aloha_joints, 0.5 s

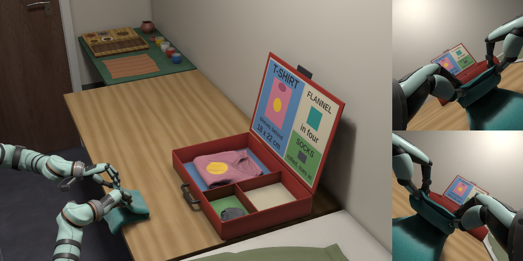R joints 52 40 -39 119 13 -65 88, 610 -51 864, 60 37 -71, 75 7 66, 0, tips 12 29 105, 18 41 105, 4 42 106. L joints 55 40 -42 119 13 -69 93, 606 41 871, 60 -37 -71, -75 7 -66, 0, tips 13 -29 105, 18 -41 105, 3 -38 106. Torso joints 124. Base. Camera 352 -1330 1882, 31 80 -51, 93 -38 -2
[0.966, 0.706, -0.738, 2.083, 0.228, -1.200, 1.617, 0.00, 0.013, -0.029, 0.105, 0.018, -0.041, 0.105, 0.003, -0.038, 0.106, 0.914, 0.696, -0.686, 2.069, 0.221, -1.137, 1.541, 0.00, 0.012, 0.029, 0.105, 0.018, 0.041, 0.105, 0.004, 0.042, 0.106, 0.124, 0.000, 0.000, 0.000]

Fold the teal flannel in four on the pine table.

[1.014, 0.712, -0.724, 2.054, 0.313, -1.214, 1.598, 0.00, 0.019, -0.069, 0.081, 0.014, -0.014, 0.088, 0.005, -0.025, 0.097, 0.972, 0.711, -0.679, 2.042, 0.328, -1.164, 1.541, 0.00, 0.019, 0.070, 0.081, 0.013, 0.015, 0.088, 0.005, 0.027, 0.097, 0.124, 0.000, 0.000, 0.000]
